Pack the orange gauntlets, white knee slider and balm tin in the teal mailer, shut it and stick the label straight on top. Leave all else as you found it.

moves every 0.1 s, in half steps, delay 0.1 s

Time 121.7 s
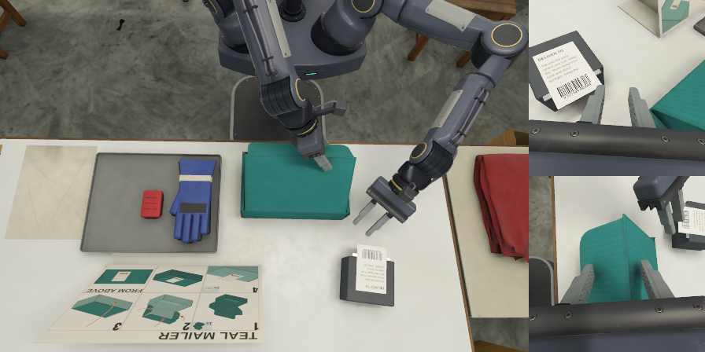C572 R547690324552582477498474403060e490598398 L569710282443561445431501572030e644657380

L469506494500538498500
L470508498500536498500
L470510500500538498500
L471512502500538498500
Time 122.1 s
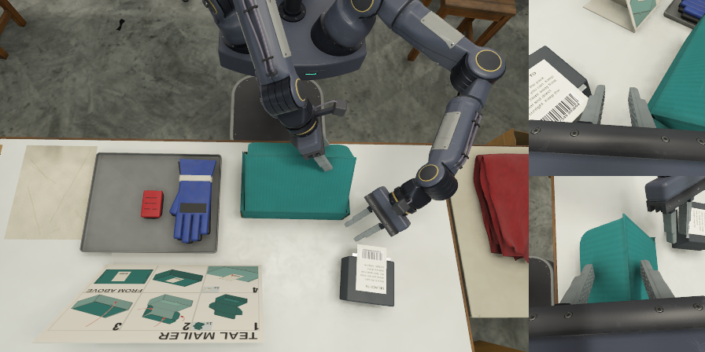C572 R547690324552582477498474403060e490598398 L563712281431562464454501589030e639671374

L473512504500536498500
L473514508502536498500
L472514512502536498500
L474518515500534498500
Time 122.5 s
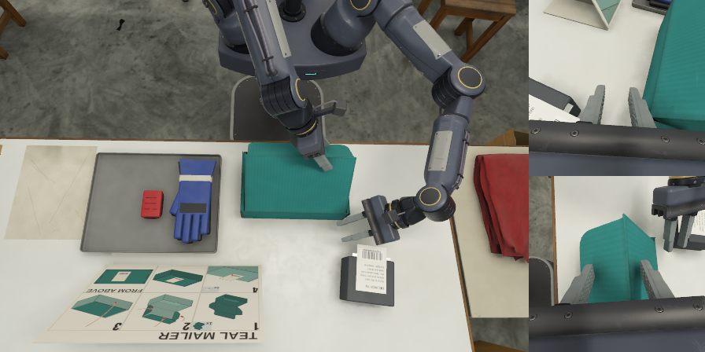C572 R547690324552582477498474403060e490598398 L556715282424563488485500599030e625677364

L473524519500518498500
L473528519
L482520514
L493508509500500500500
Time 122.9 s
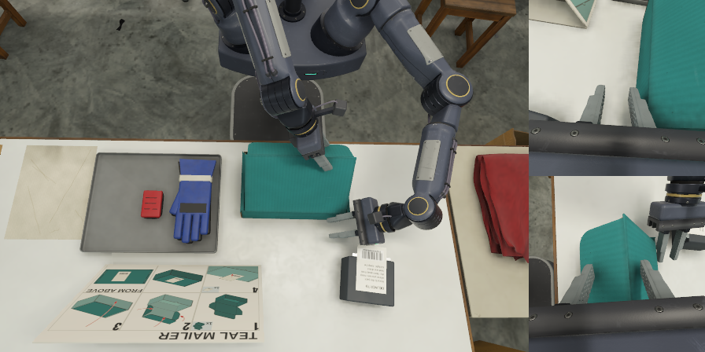C572 R547690324552582477498474403060e490598398 L551720285423564495493500600030e622679362

L497502506
hold
hold
R500510500488500500500
R502518502478502501500
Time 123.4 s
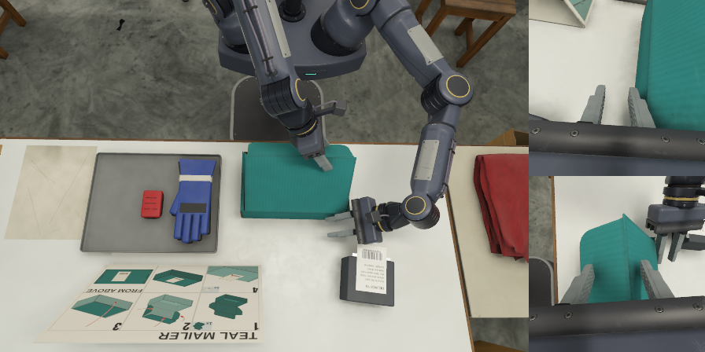C572 R547690324552582477498474403060e490598398 L551721285423564495493500600030e622680362

R501522504472502500500
R501524506470500500500
R499526508467500502500
R496528512466502501500
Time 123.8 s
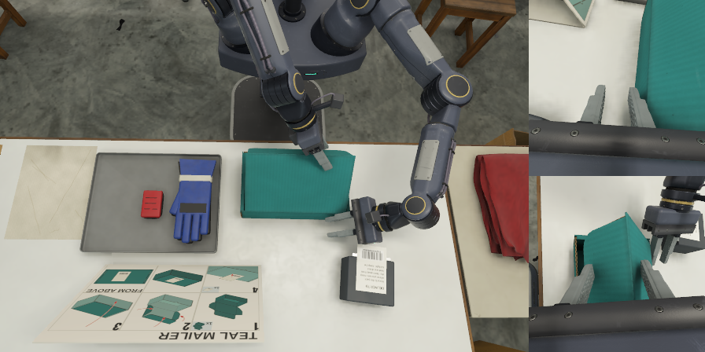C572 R547694325552576462498457410061e485598398 L551721285423564495493500600030e622680362

R496530512466502501500
R495528509466500501500
R497524508467500502500
R497522506472500500500
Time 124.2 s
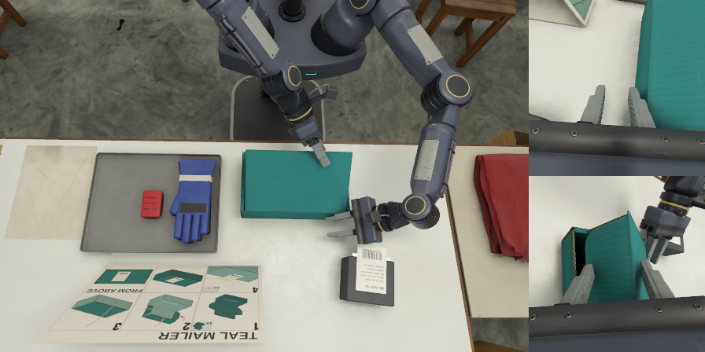C572 R547700327551565444499436424061e468607386 L551721285423564495493500600030e622680362

R499522506478500499500
R499518508484502500500
R500512516498502500500
R500508526514500498500
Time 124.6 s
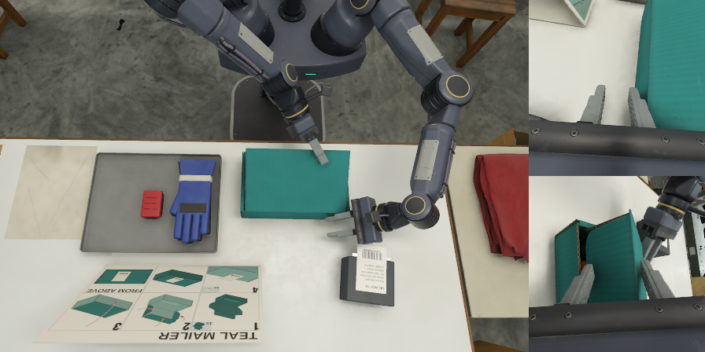C572 R547705329551555434498423436061e464616378 L551721285423564495493500600030e622680363

R500510530522500499500
R500518528522500499500
R501526524518500498500
R500534518512500500500
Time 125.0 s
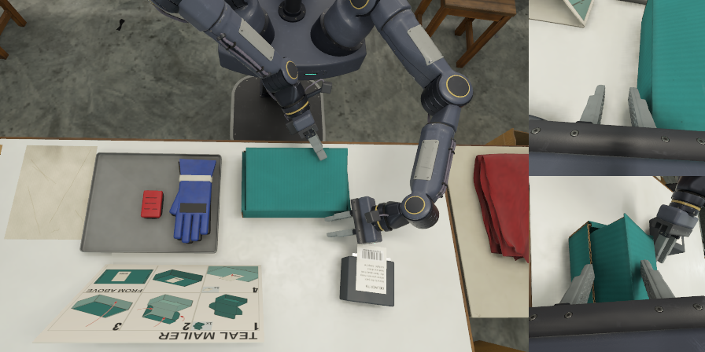C572 R547707334551563441498432426061e464614380 L551721286423564495493500600030e622680363

R500536514508498501500
R501534510506498501500
R499530506504500501500
R499526504
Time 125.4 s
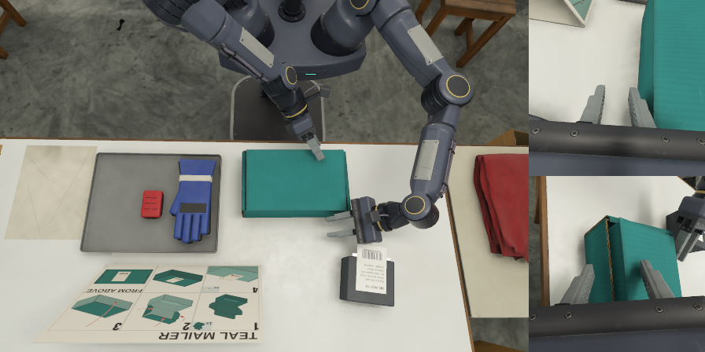C572 R547715337551566446498438422060e465618376 L551721286423564495493500600030e622680363

R499516504
hold
hold
hold
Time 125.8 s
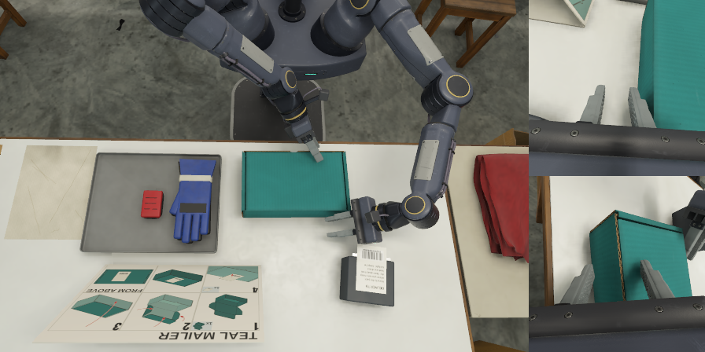C572 R547718337551567446498438421060e465621373 L551721286423564495493500600030e622680363

R498486502 L498492498
R497468504 L499484492
R499444506 L500468488
R501432506 L500458488500498500500e483486490
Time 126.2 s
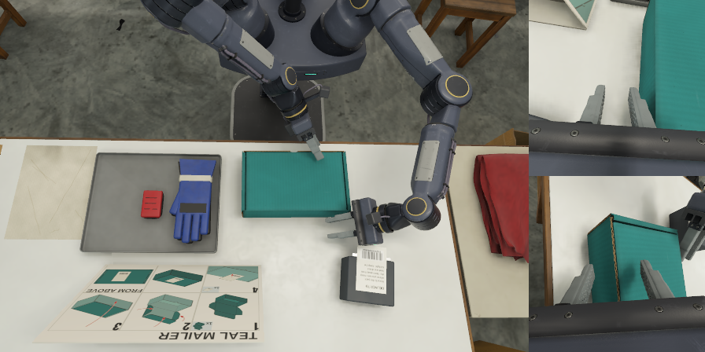C572 R547714337551567446498438421060e465618376 L551719284423564495493500600030e621679362

R499450504504500499500 L501466494510488503500
R498474502506502497500 L504484499519478507500
R496490499509502495500 L508494501521472507500
R496492497509500495500 L510492503521472507500
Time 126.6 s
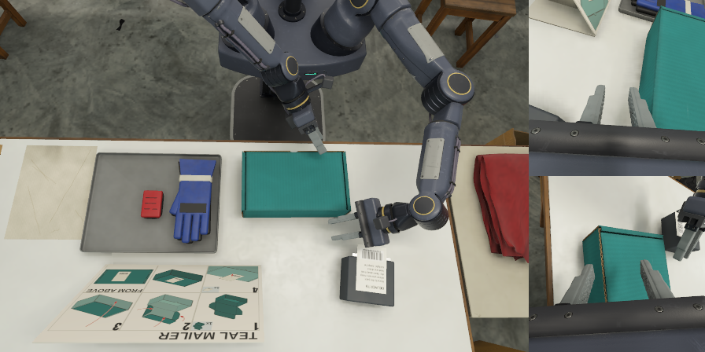C572 R547705338552568449496442419060e465608386 L552713282422562491479488597030e623677362

R492492497508500497500 L511490506523472507500
R490492497508502497500 L509490505523472507500
R491492495508502497500 L511492508521472507500
R489494494508500497500 L511492508521472509500
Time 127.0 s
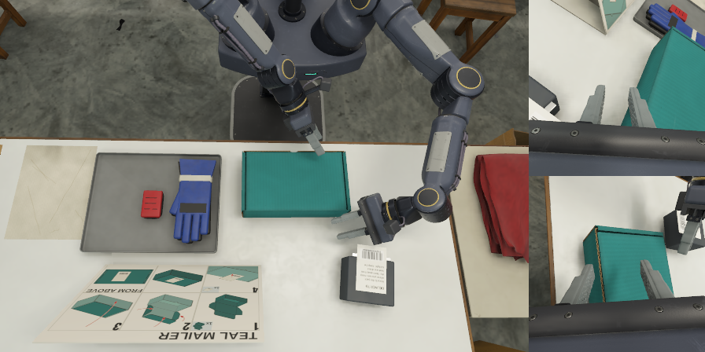C572 R545703337553570452494447415060e465606388 L554712283421560485463472588030e627676365

R487494494508500497500 L513492508523472509500
R483494490508502497500 L513492508523472507500e524496517
R485496490508502497500 L513490508521474507500
R483496490508500497500 L515492508523472507500
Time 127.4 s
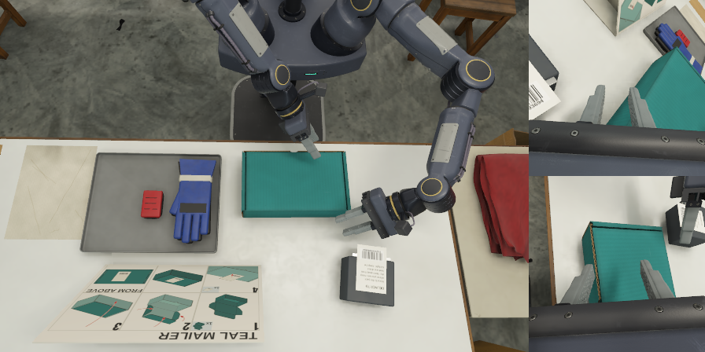C572 R543702334555572457493453412060e466604391 L557710285422558478447455572030e633674369

R482496487509500495500 L515492508523472507500
R480496487509502495500 L515492508523472507500
R480496485508502497500 L515492510521472509500
R480496487508500497500 L515492510521472509500
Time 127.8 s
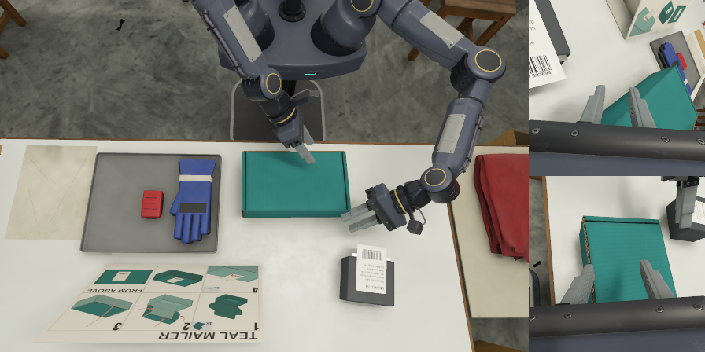C572 R539702331556573461490459409060e467603392 L560709286423558472437441550030e638670373

R478498485508502497500 L515492510523472507500
R476498485508502497500 L515492508523472507500
R478498485508500497500 L515492508521474507500
R476498483508500497500 L515494508521474507500
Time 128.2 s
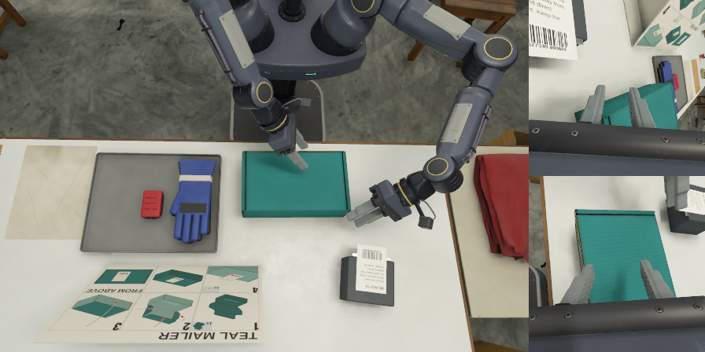C572 R534701327558574466489466407060e468602393 L564708288427559466433430525030e642664377

R474500482508502497500 L515494508521472507500
R474498482508502497500 L517494508519470509500e512474518
R476498483508502497500 L515494506511468510500e513476520
R476500483509502495500 L516494504505466509500e511470522
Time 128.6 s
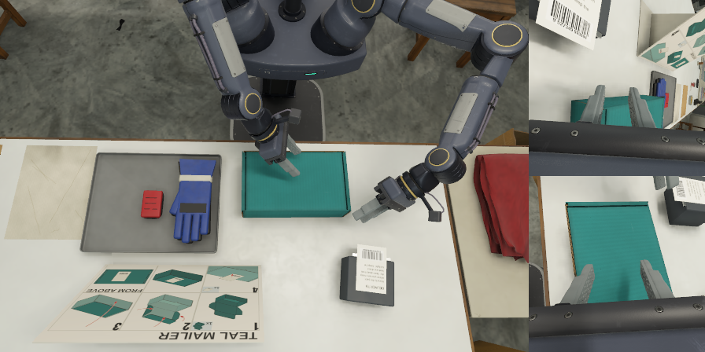C572 R529701323559575470488472405060e468603391 L568707289431560459435424499030e644658381

R474500480509500495500 L516492502503464510500
R474498480508500497500 L514494502503466510500
R474498480508502497500 L514494500503464508500
R474498482508502497500 L514496500503464508500
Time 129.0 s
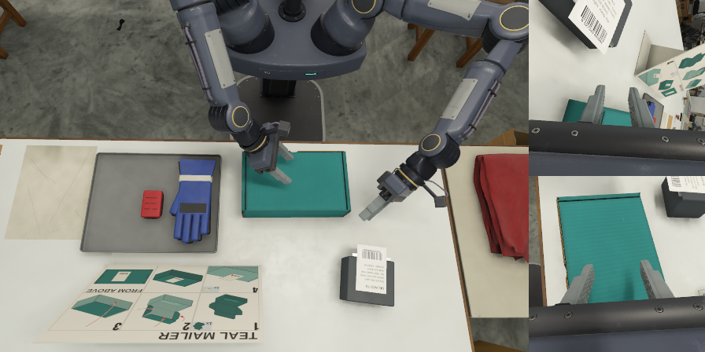C572 R524701318561575475486479403060e468605389 L571706289440556443443420481030e646649386

R472498482508502497500 L512496500501464510500
R474498482508502497500 L514498500501466510500
R476498483508500497500 L514496498503466508500
R476500483508500497500 L513498496503464508500
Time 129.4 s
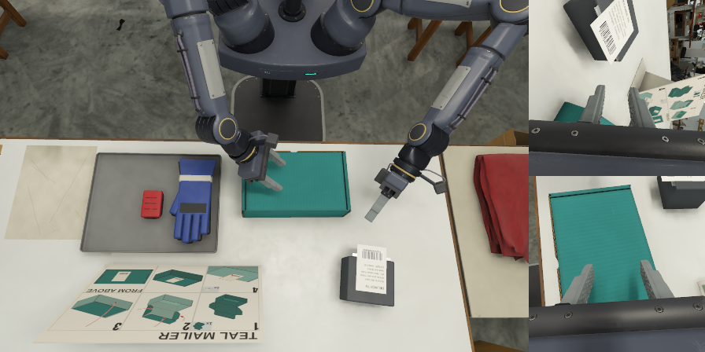C572 R518701314562576480485487402060e467607386 L575706288453553429457416466030e640635386

R476498483509502495500 L511498493503464508500
R476498485509502495500 L513500494503464508500
R478496485506502497500 L513500494503464510500
R480496485506502497500 L511502491503464510500
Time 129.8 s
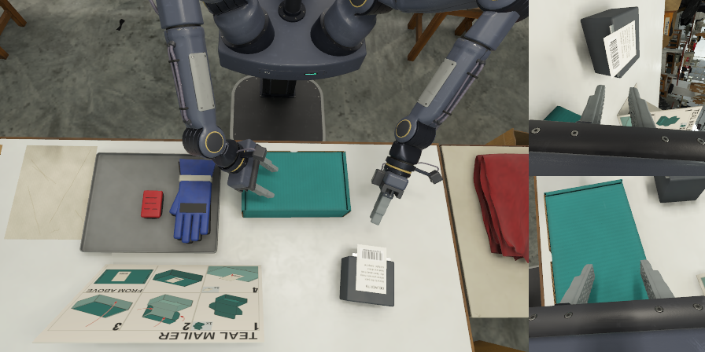C572 R513701310564575484483494402060e466610383 L577706287470552420474415455030e625622384

R482496485508500497500 L509504491503464508500
R482498485508500497500 L507504491501466506500
R487498492 L503502494501480504500
L500500500
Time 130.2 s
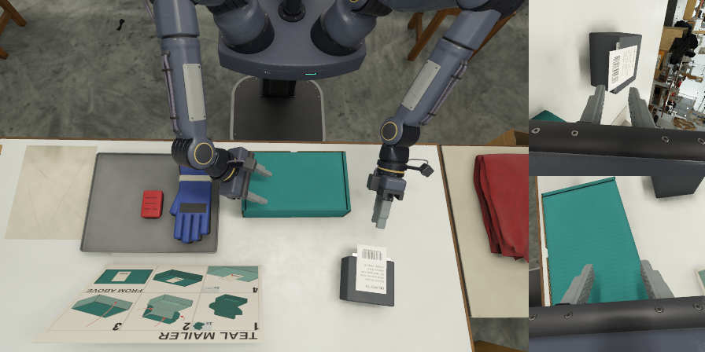C572 R509701306566574488483500401060e466613379 L579707284488551415492414449030e612617380

R502496502500500500500 L502498502500498500500
hold
hold
R500500502500500500460 L498518484488500500500
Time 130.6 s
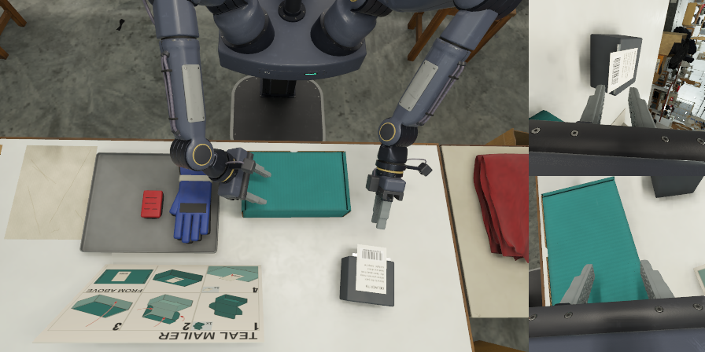C572 R509701306566574489483500401060e466614379 L579707284489552415493414449030e610617379

R500498502500500500460 L497534465477500503500
R500500500500500500460 L497538461477500505500
R500498502 L495528465481500504500
L494518467488500500500
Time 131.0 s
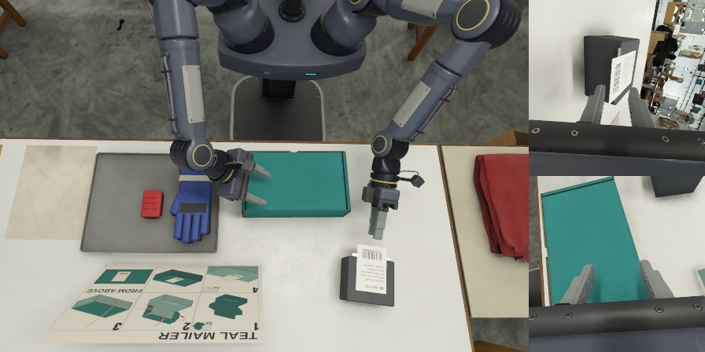C572 R509701306566574489483500401056e466614379 L579714277488539409495408461030e614628372

R499498504500500500460 L494512469
R500498502500500500465 L496508473
R500498502 L497504479
L498502486
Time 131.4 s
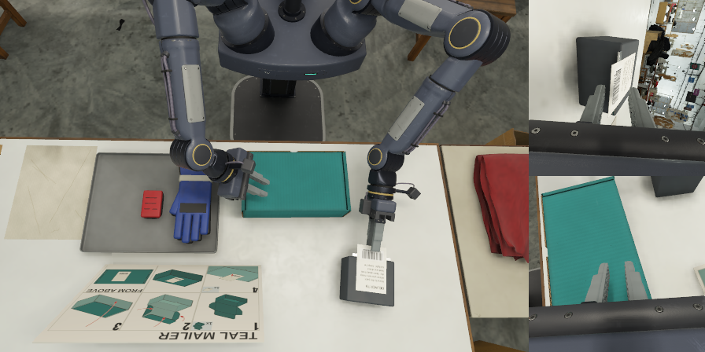C572 R509701306566574489483500401015e466614379 L578717270488536408495407464030e613636367

L497500490
hold
hold
hold
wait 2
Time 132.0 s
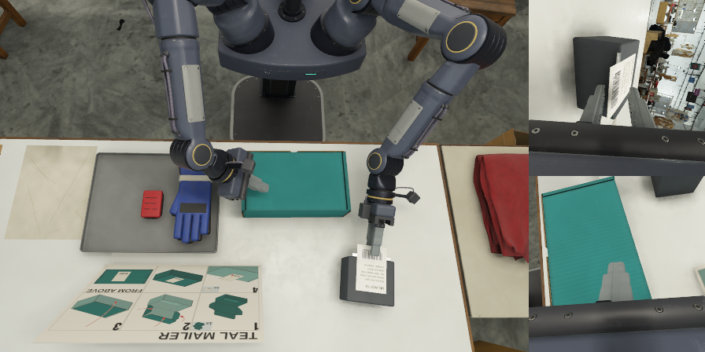C572 R509701306566574489483500401000e466614379 L578717268488536408495407464030e613637366

L500498502500502502470
hold
L502498502500500500500
L500498502
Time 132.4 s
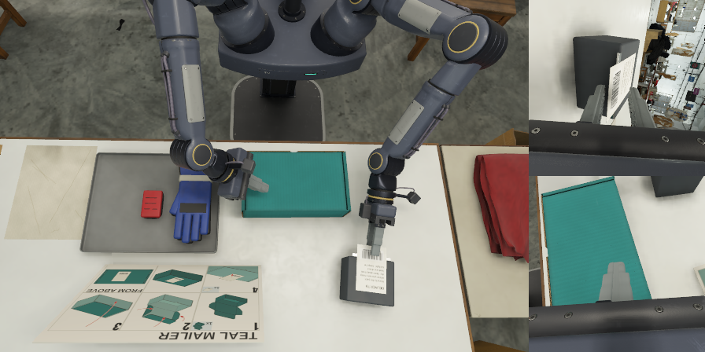C572 R509701306566574489483500401000e466614379 L578717268487536408496407464030e613637366

hold
hold
hold
hold
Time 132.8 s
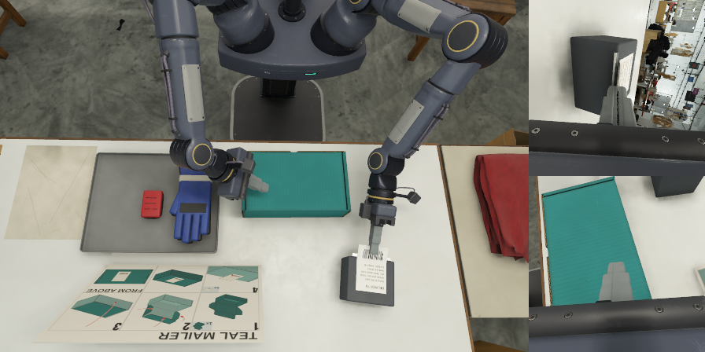C572 R509701307566574489483500401000e466614379 L578716268487535407495406465000e613637366

L499496504
L499482504
L501464508
L504448517
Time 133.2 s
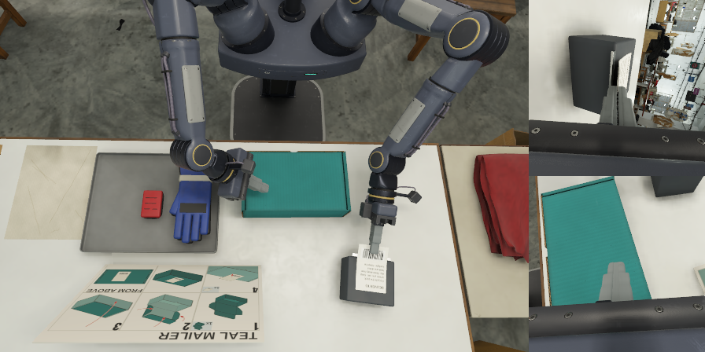C572 R509701306566574489483500401000e466614379 L578714268487536408495407464000e613635367

L498442532500498500500
L488442547498496500500
L474448559496496499500
L459454565494496499500
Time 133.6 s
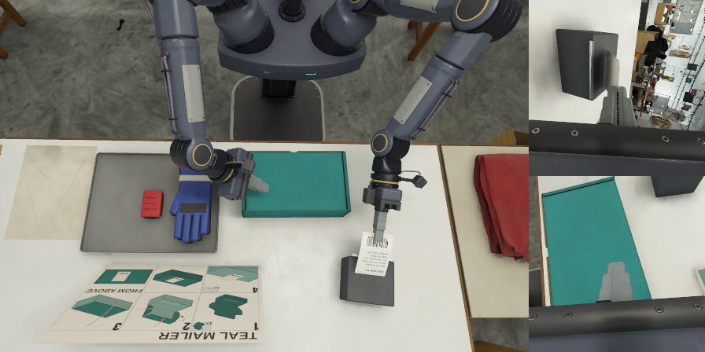C572 R509701306566574489483500401000e466614379 L576702276489535407496406465000e612625374

L449464564494496501500
L441472565496496501500
L437480564496496499500
L433484561496496499500
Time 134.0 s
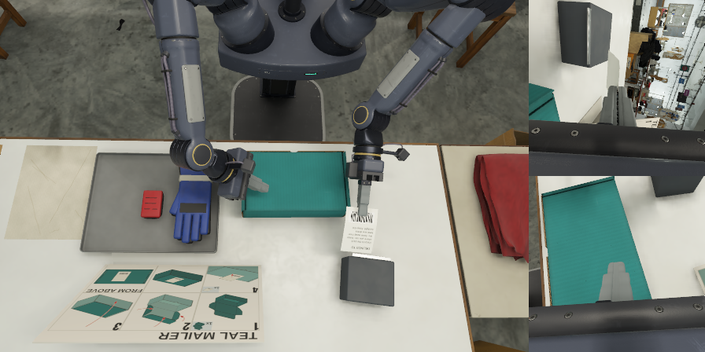C572 R509701306566574489483500401000e466614379 L564695290491532406497405468000e606616379

L431488561496496499500
L431492559496496501500
L431496559496496501500
L431500559496496499500
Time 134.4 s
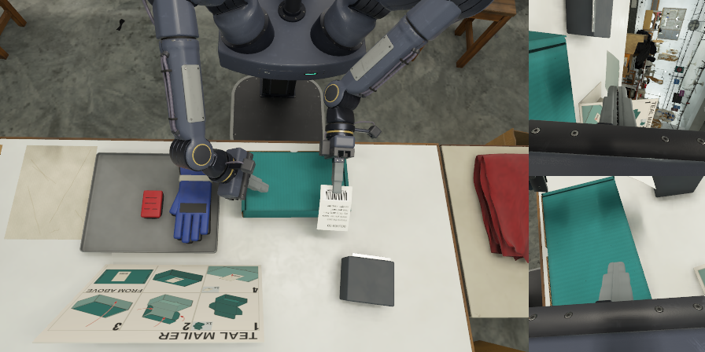C572 R509701306566574489483500401000e466614379 L549693303494529404499404471000e597613378

L431506561496496499500
L433510561494496499500
L441514561494494501500
L456522555494494501500
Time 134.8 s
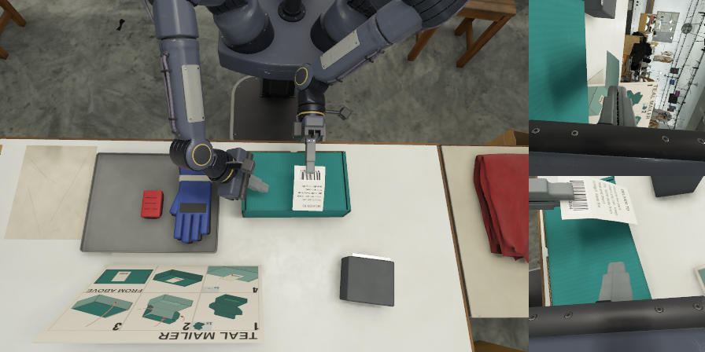C572 R509701306566574489483500401000e466614379 L533695318498525403500403475000e579616373

L474520539494496499500
L491508519
L499500506
hold
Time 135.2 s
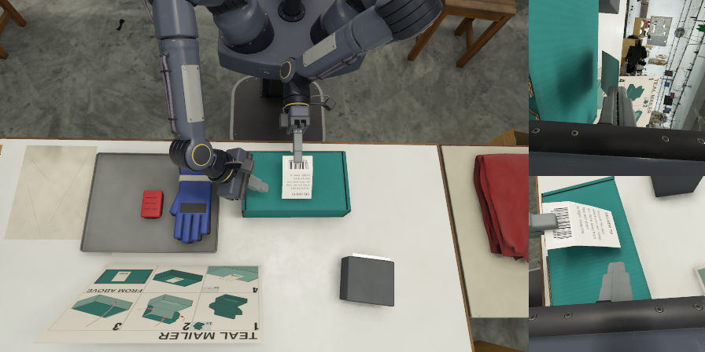C572 R509701306566574489483500401000e466614379 L529698323500522403500403478000e572620371

hold
hold
hold
hold
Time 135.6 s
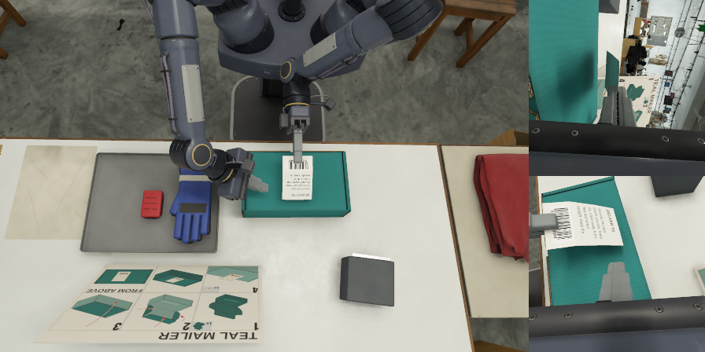C572 R509701306566574489483500401000e466614379 L529698323500523403500403477000e572620371

L502500500
hold
hold
L502498502
L502500502
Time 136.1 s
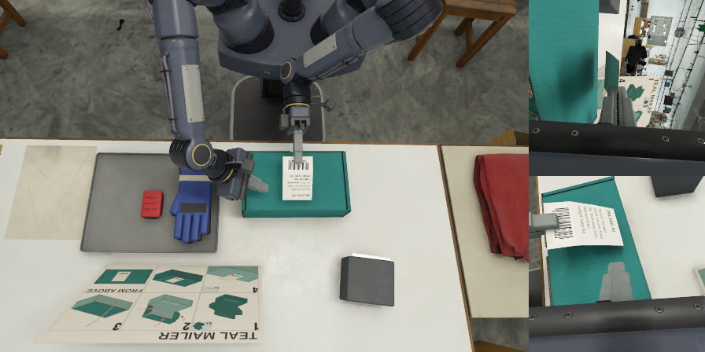C572 R509701306566574489483500401000e466614379 L530698323500523403500403477000e572620371

L502514502
L500528502
L500528502
R506500503 L501524504
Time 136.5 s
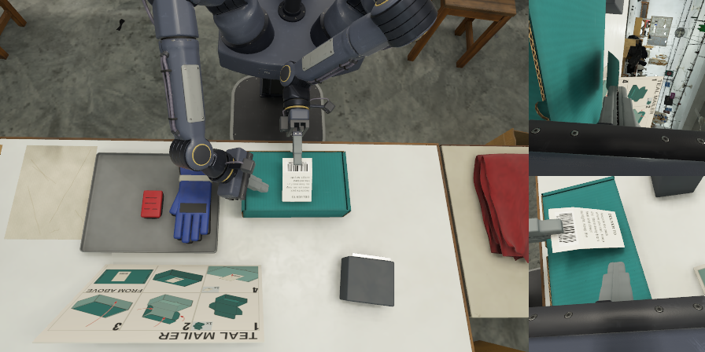C572 R509701306566574489483500401000e466614379 L529702323500523403500403477000e571622370

R526504502 L501520506504500501500
R548510503 L501518508508500501500
R556512502 L503518508510500501500
R560512502 L501518510510500501500
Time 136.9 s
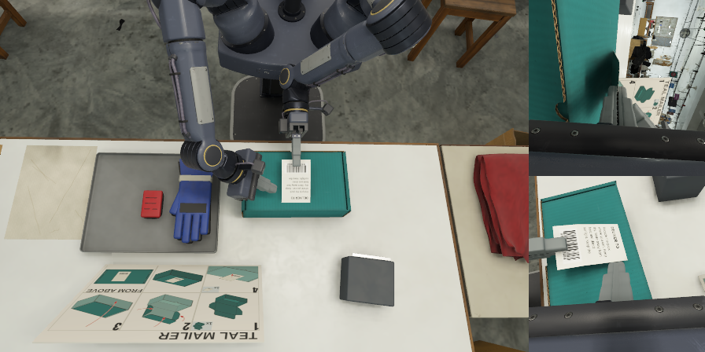C572 R516702306566574489483500401000e468614378 L530707324500526404500404474000e570625368

R560514502 L499516510510500499500
R558516502 L501516508512500500500
R546526502 L501514504512500500500
R530534502 L502510502510500499500
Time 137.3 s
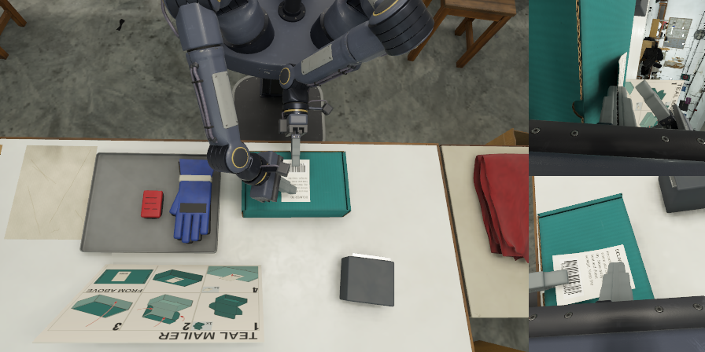C572 R528706306566574489483500401000e474616375 L530711325500534406500406466000e571625367

R516532502
R504522503
R500514502
R500508502
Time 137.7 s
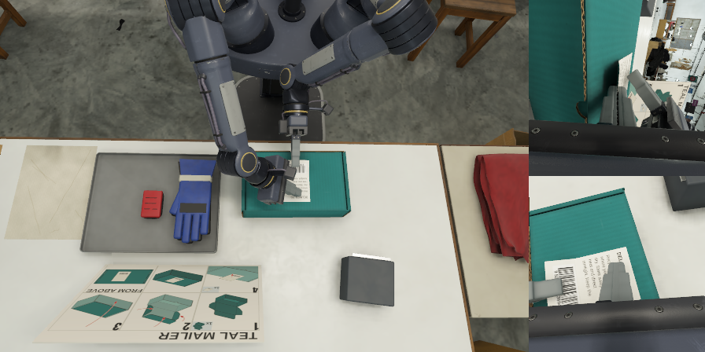C572 R531713307566574489483500401000e476619372 L530712325500538407500407462000e572625367

hold
R502504502 L500500502
hold
hold
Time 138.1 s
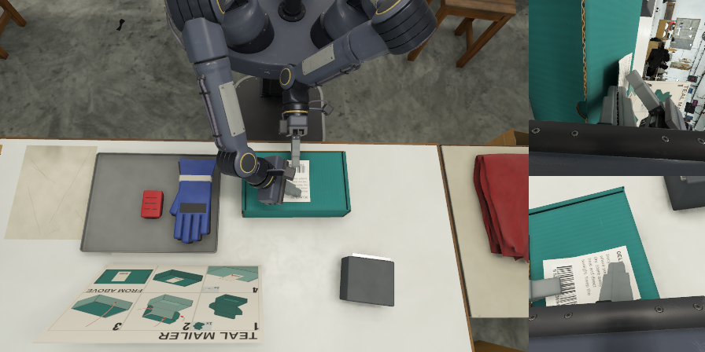C572 R531713307566574488483500401000e475620372 L530712325500538407500407462000e572625367

L500498502500500500514
L500496502
L500494502
L500490502
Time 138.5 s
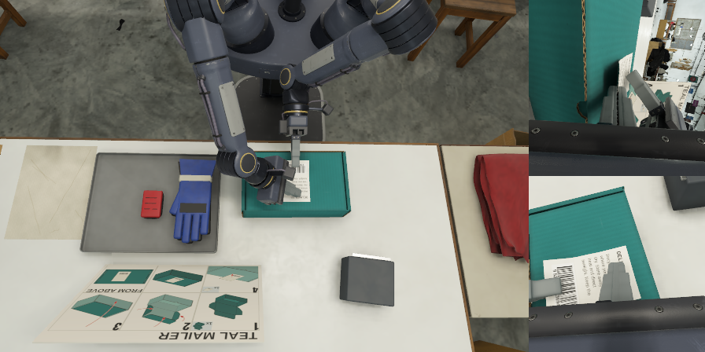C572 R531713307566574489483500401000e475620372 L530712325500538407500407462005e572625367

L501492504
L501492506
L502490518
R502500500 L500490526
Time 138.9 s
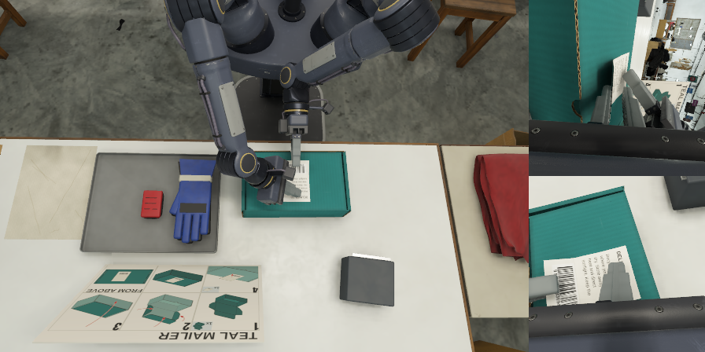C572 R531713307566574489483500401000e475620372 L530710326500538407500407462014e573624368

R502492500 L501488538
R501482504 L506484545
R501478522 L529476536506502501500
R501482538 L556472518512506500500
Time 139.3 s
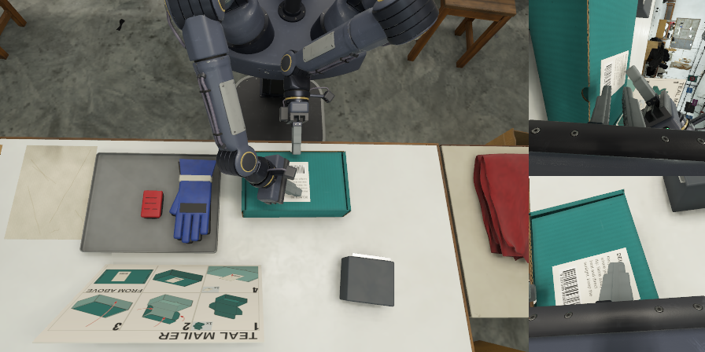C572 R531711307566574489483500401000e476619373 L530707334499538408500408462014e571621370

R502494545 L578472505514506498500
R502506543 L587476496514506498500
R501514524 L588480488514506500500
R499516510 L591482486512508500500
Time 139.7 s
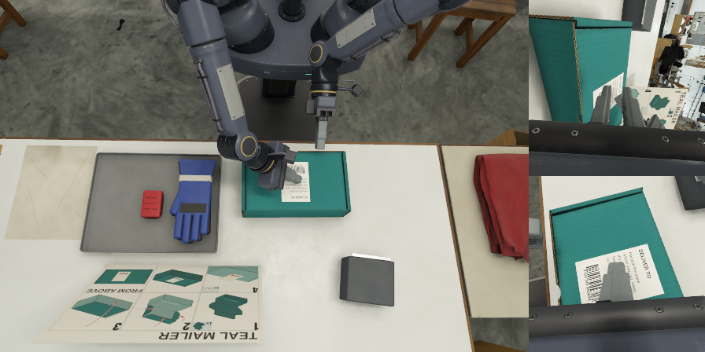C572 R531711316566574488483500402000e473614377 L548702334495548412497412452014e590610380

R500512502 L589486486512508500500
R500508502 L591486484512506498500
L585484483512506500500
L579486485512504500500
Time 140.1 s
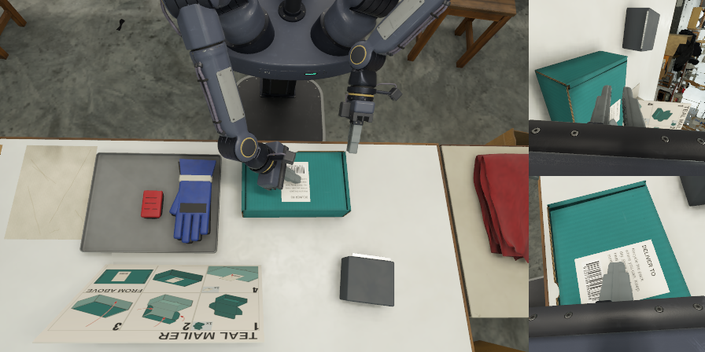C572 R531713316566574489483500401000e473615376 L567699330491556418494417444014e609602398

R500490502 L570488489510504499500
R499480506 L555488493508504499500
R499478520 L533492498
R499484536
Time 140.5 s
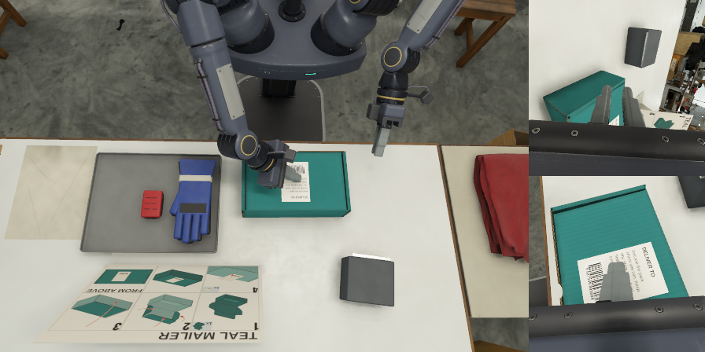C572 R531711317566574488483500402000e473614377 L581696328489562422492421439014e615598412

R500494544
R500506542
R498514526
R499516510
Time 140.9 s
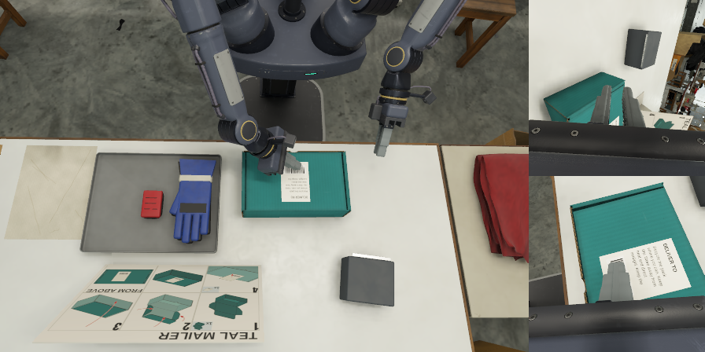C572 R531711325566574489483500401000e471610381 L581696328489562422492421439014e615598413

R500512502
R500508502
R500504502
hold
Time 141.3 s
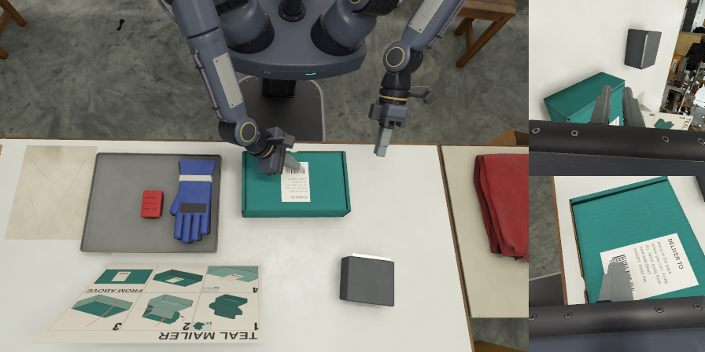C572 R531714326566574489483500401000e470612380 L581696328489562422492421439014e615598413

hold
hold
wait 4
R496476501500502500540 L498498502500500500540
R486454502500502500540 L498498502500500500540
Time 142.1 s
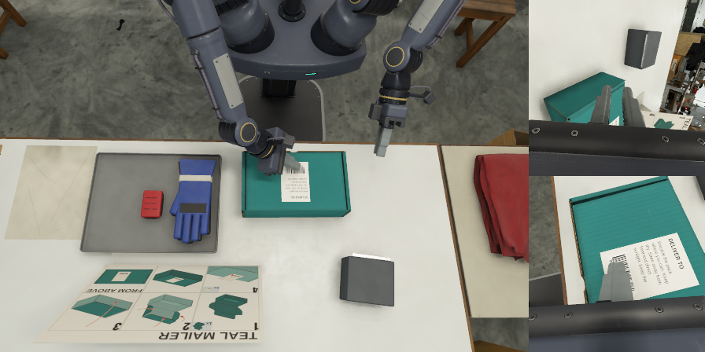C572 R531713325566574489483500402000e470612380 L581696328489562422492421439014e615598413

R461444503498500500540 L499498504500500500540
R435446503500498500540 L500498502500500500540
R415448504500500500540 L498498502500500500540
R408454508500502500540 L500500502500500500540
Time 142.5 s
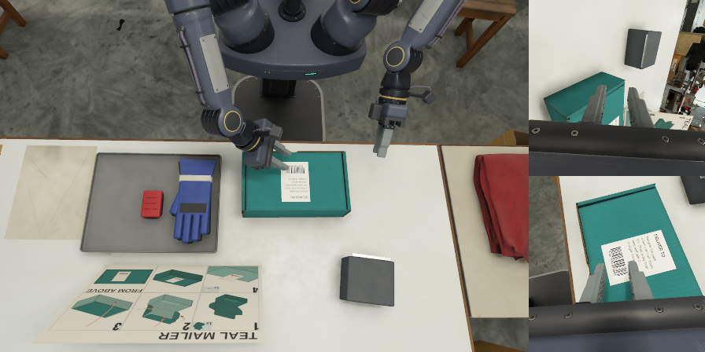C572 R521701326566574488482500402036e467606388 L581696328489562422492421439035e615598413

R405466517500512500537 L500500502500500500538
R404476525500524500500 L500498502
R401482533500530500500
R402486535500530500500
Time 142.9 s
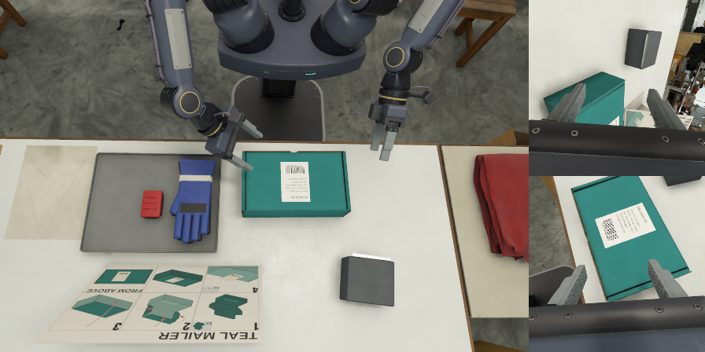C572 R500695329564574480470500405080e459601399 L581696328489562422492421439080e615598413

R402488535500530500500
R409488532500528500500
R444492523502516500500
R481498509502506500500
